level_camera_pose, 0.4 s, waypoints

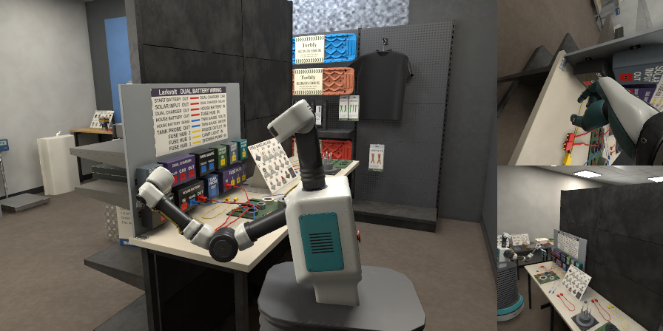R -317 485 1323, 37 87 33, -72 5 69, 17, tips 15 25 125, 15 69 126, 6 43 74, -10 40 66, -22 39 59. Base. Camera 1453, 0 21 98, 100 2 0
R421621581537587533428505569017t500500500i500500500m500500500r500500500l500500500 B500500500

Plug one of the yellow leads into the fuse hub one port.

R421596581537587533428505569017
